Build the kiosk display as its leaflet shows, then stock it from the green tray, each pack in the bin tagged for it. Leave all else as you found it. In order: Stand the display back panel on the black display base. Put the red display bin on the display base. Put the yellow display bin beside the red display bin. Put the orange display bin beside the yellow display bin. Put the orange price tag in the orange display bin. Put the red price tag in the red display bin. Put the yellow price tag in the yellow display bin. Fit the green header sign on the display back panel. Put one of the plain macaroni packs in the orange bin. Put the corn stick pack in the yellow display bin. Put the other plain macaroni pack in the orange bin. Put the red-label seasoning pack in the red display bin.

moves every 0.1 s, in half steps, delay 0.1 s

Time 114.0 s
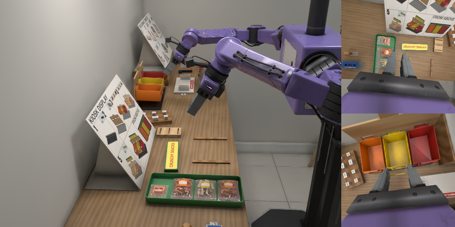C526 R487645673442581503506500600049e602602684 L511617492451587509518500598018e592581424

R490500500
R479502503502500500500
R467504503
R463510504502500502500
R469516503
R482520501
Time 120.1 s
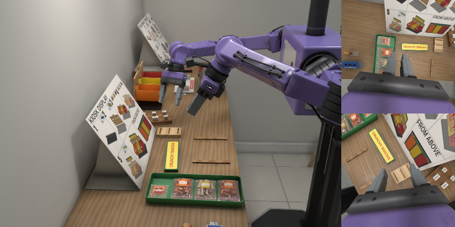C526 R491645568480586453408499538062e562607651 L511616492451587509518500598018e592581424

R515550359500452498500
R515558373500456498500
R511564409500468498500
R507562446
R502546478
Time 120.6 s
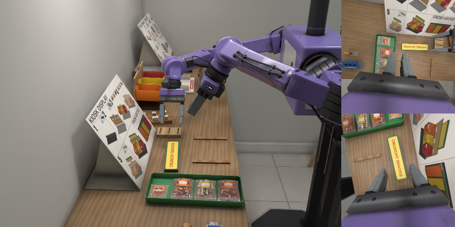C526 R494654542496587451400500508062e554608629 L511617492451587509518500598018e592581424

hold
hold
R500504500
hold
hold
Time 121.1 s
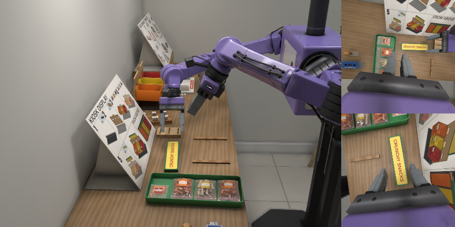C526 R494660539498587451400500504062e554611626 L511616492451587509518500598018e592581424

R500516502
R500534502
R500560502e510536489
R500578500
R498584500500498502500
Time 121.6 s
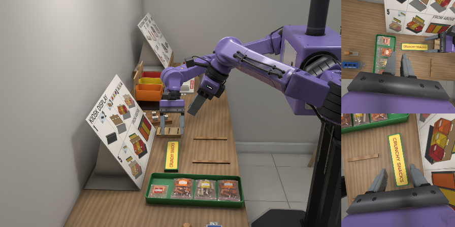C526 R494664539498587451400500505062e555613625 L511616492451587509518500598018e592581424

R500582500
R500566500
R502550500
R500532502
hold
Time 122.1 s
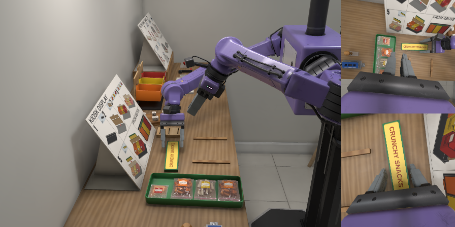C526 R494678539498587450400500504062e557619622 L511617492451587509518500598018e592581424

hold
hold
hold
R500498500500500500460
R500498500500500500460
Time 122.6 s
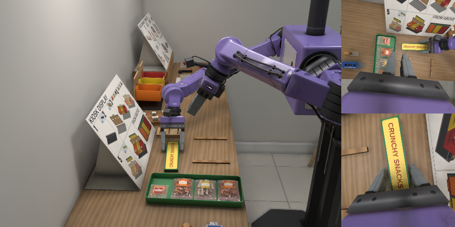C526 R494681539498587451400500504062e557620622 L511617492451587509518500598018e592581424

R500498500500500500460
R500500500500500500490
R500500500500500500490
R500500500500500500490
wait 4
R500478500
R502454500
R503420509
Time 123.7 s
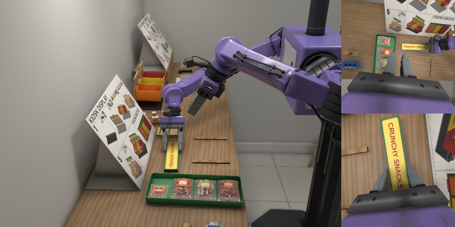C526 R494680539498587451400500504049e557620622 L511617492451587509518500598018e592581424

R509396520
R516384541
R524386565
R534404589500500498500
R539426606
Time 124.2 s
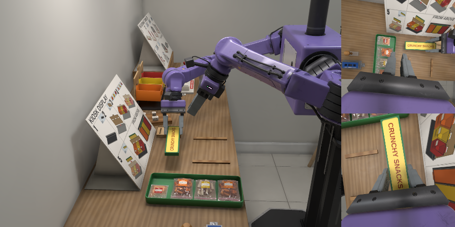C526 R496663543497587451400499504049e556613631 L511617492451587509518500598018e592581424

R540464602
R534496587
R523512557
hold
R504508513
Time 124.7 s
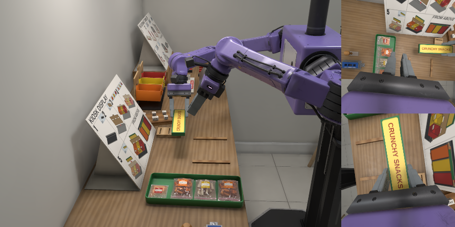C526 R502655561497587451400499504049e561610648 L511616492451587509518500598018e592581424

hold
hold
hold
hold
B502500494
B504500484
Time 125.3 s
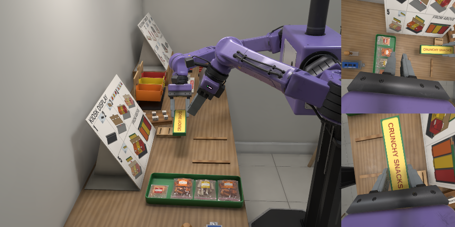C526 R503656562498587451400500504049e562610649 L511616492451587509518500598018e592581424

R500500500 B508500470
R499500504 L497500504 B511500458
L497500506 B515499446
B517499437
B519499429
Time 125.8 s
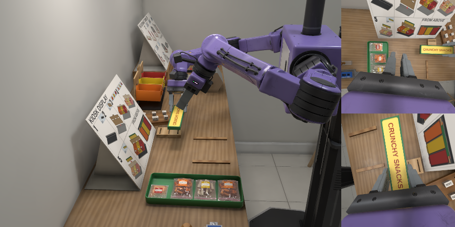C526 R500656577493587452401500515049e569610658 L501616506452587515529500596018e574581430

R502500502 L499500504 B520499424
B522498418
R502500502 B523498415
B523498414
B523498417
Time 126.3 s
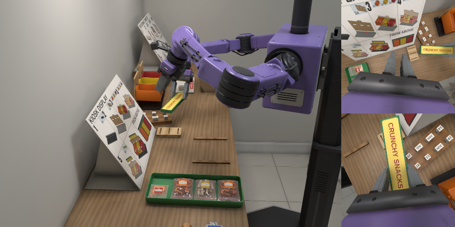C526 R502656615480587455409500541049e589610674 L483617547458587527553500585018e533580454

B522498420
B520498425
B518499432
L502498498 B516499441
R500498498 B514499451
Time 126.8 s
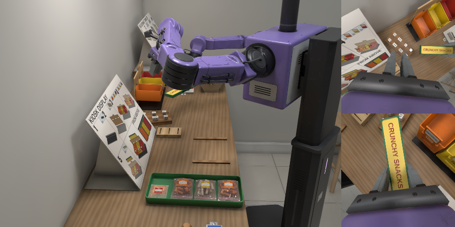C526 R513656651469587462423500564049e614610684 L477617591467587537574500567018e500580487

B510499461
L501498496 B507499474
R499498496 B503500487
L499498492
L499500494
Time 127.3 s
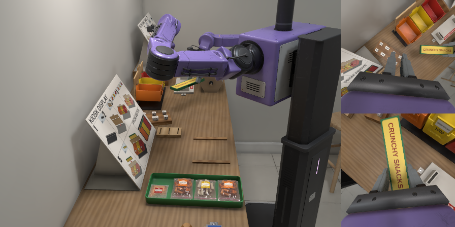C526 R521656666464587466431500573049e625610687 L478616610471587541582500558018e489580505

hold
hold
hold
R495490503505498507500 L502486514500508500514
R487478504510496514500 L503472529500516500500
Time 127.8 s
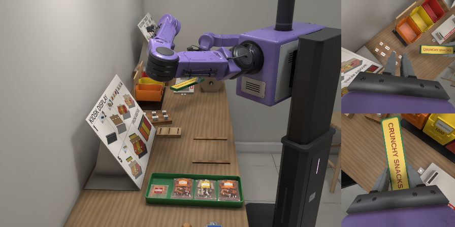C526 R521656666464587466431500573049e625610687 L478617610471587541582500558018e489581504

R479460507516494525500 L506452552500530500500
R472450510521490534500 L509442568500540500500
R467442513524490538500 L511440581500546500500
R466440513526488541500 L512444585500548500500
R464442512527488543500 L512454587502550500500
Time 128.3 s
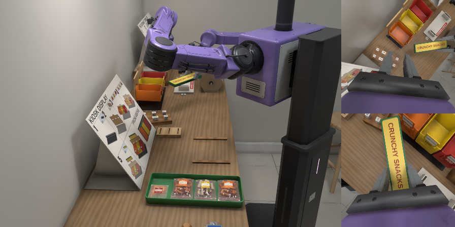C526 R517650667453584473429483569049e627609687 L479609618479587545591500543032e487573511

R462446510527488543500 L512464587502550500500
R464452512527488543500 L512470585502550500500
R464454510527488543500 L512474585502550500500
R466458511528488541500 L512476585502550500500
R466462511527488543500 L512482585502550500500
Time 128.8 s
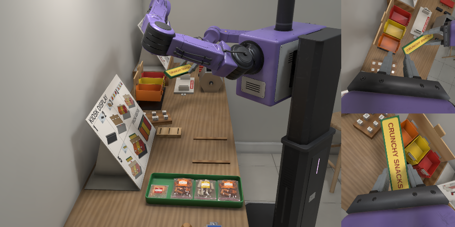C526 R510639669433572482433452557049e630609688 L481602634494587549599500512032e486565524

R466464509525490543500e511524496 L512494585502550500500
R466464511525490543500e509530493 L512506585502550498500
R466462509525488543500e507528493 L514526585502546498500
R466462509528488541500e506530491 L514540585502542500500
R466464509527488543500e504528490 L516550574502530500500
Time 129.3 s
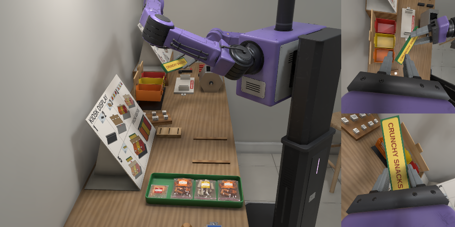C526 R504633671417554488446427542049e632614687 L483601651511587548598500479032e485562541

R466466507527488543500e500528490 L515548557
R468470507527490543500e500528490 L511534534
R468472507527490543500e496526489 L505520517
R469480505527488543500e493520491
R471484505526488541500e491514492 L500502502500500500500
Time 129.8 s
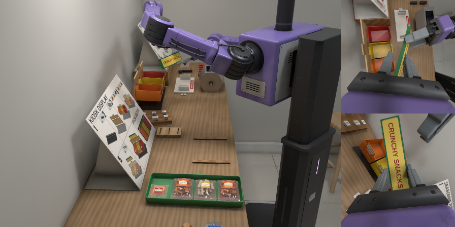C526 R497626672406532489466409524049e632618686 L485608661517587547594500467032e485565552

R473490504524488538500
R471492501522492536500e480454513
R477494506521494532500e474408524
R483496507519494530500e470398523
R488496510516494523500e475424514
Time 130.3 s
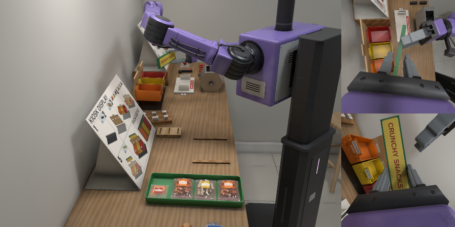C526 R492624672402509485489401507049e629615686 L485609662517587547594500466032e485565552

hold
hold
hold
hold
hold
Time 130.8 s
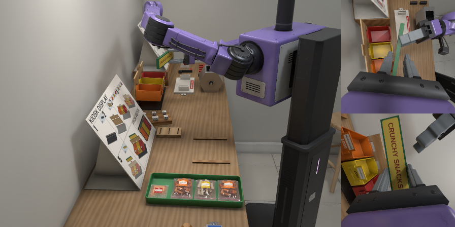C526 R490624674402501483499400500049e626606688 L485609662517587547594500467032e485565552

L500514500
L500528500
L500548500
L500560500
L500560500
L502552500
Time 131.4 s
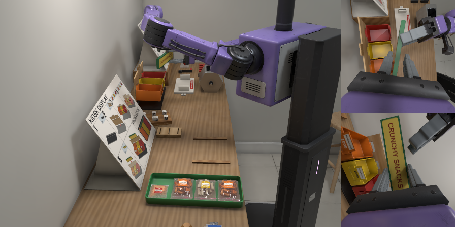C526 R490624674402501483499400500049e626606688 L485614662517587547594500466032e484567552

R500500500500500502500 L502536500
hold
hold
hold
hold
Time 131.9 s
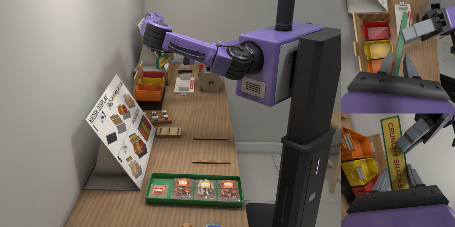C526 R490624674402500483500400500049e626606688 L485621662517587547594500466032e484570552

L500500500500500498468
hold
hold
hold
hold
hold
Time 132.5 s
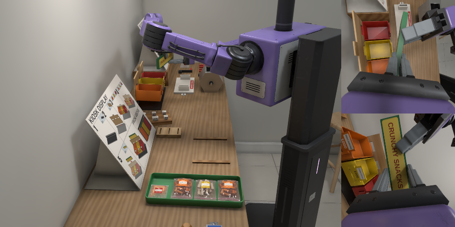C526 R490624674402500483500400500049e626606688 L485621662518586547594499466012e483570552

R502498500500500500515
hold
hold
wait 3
R500500498e500508498
Re505528495
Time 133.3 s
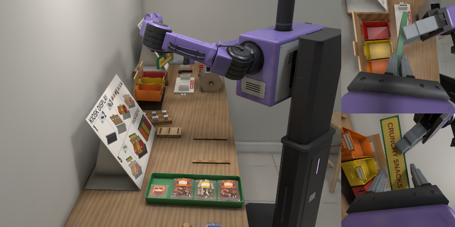C526 R490624674402500483500400500064e626606688 L485621662518586547594499467012e483570552

Re505538493
Re508544491
Re506540491
Re506534491
Re501528492
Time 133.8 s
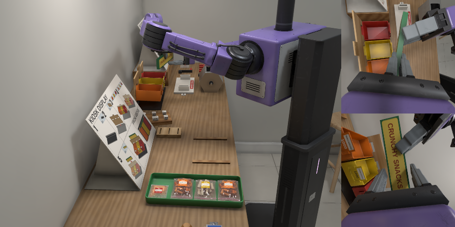C526 R490624674402500482500400500064e627611687 L485621662518586547594499467012e483570552

Re503526492
hold
Re501524492
hold
Re501520492
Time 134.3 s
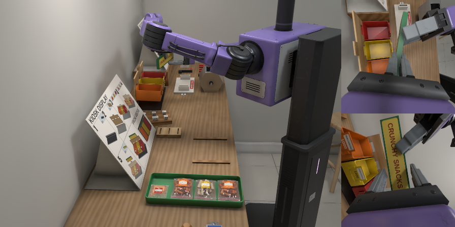C526 R490624674402500482500400500064e628616686 L485621662518586547594499467012e483570552

R500500502
Re501518492
hold
Re501520492
hold
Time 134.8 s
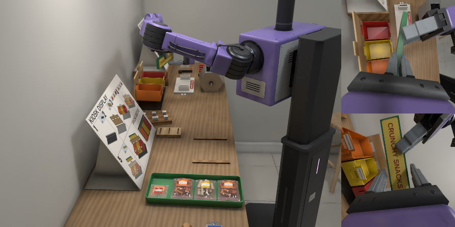C526 R490624674402500482500400500064e628619684 L485621662518586547594499467012e483570552

Re502524490
R504498501e504526488
R522500502
R545500507
R575500514498502500500
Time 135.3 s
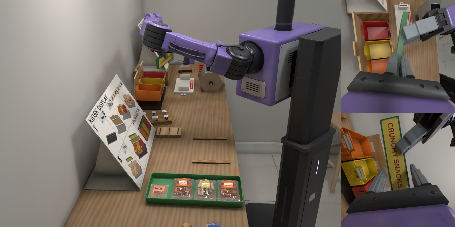C526 R490624674402500482500400500064e629623683 L485621662518586547594499467012e483570552

R596500520494504499500 L500498500
R598496522484512497500 L484496501500494502500
R589494523475522494500 L461496502501484504500
R575490525467528493500 L430494505501472506500
R567490525463532492500 L408494507501462506500
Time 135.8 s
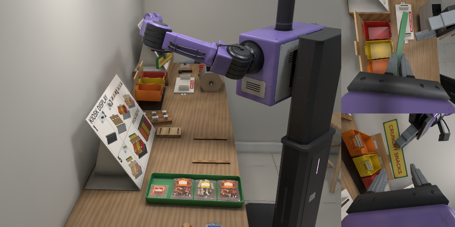C526 R506624677401501487499400506064e644620686 L484621662516587547595500469012e483570552

R564492527461534492500e556418519 L403494508501462506500
R564494529459536491500e550422514 L414494508501466506500
R564494529459536491500e547436508 L442494505501476504500
R564494529459536491500 L467496503
R563494527459534489500 L486498500
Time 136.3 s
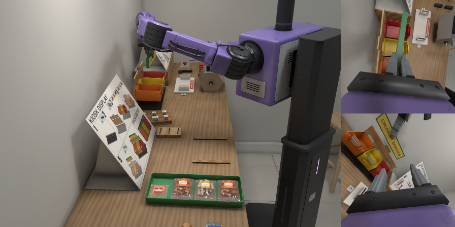C526 R518622682401505508498405531064e655605690 L468620663502587550599503490012e484569554

R563496527461534490500
R563496527461534490500
R563496527461534492500
R563496527459536491500
R563494527459536491500
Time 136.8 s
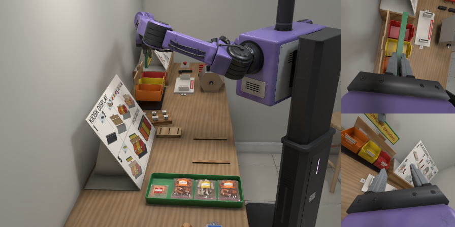C526 R530621687405516528502416555064e663598689 L466620663501586550600504493012e484569554

R563494525461534492500
R563496527461534490500
R563496527461534490500
R563494527461534490500
R561494526459534491500
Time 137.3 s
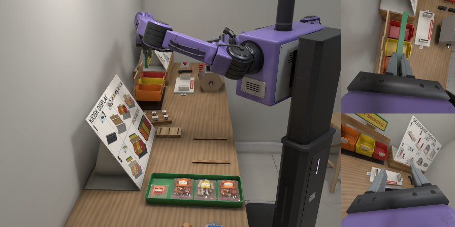C526 R542620693415531542512433573064e671593687 L466620663501586550600504493012e484569554

R563494527459536491500
R561494524459536491500
R563492525461536492500
R563492525461534490500
R563494523461534490500
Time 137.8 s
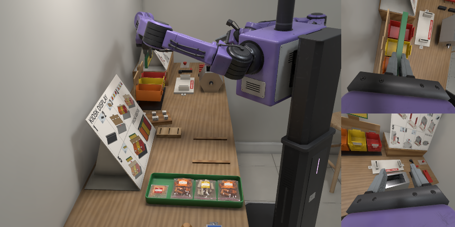C526 R554619697427548550527453584064e676590685 L466620663501586550600504493012e484569554

R565494521459534489500
R566496517459534491500
R568494515459536491500
R571496512461536492500
R573496510461534490500
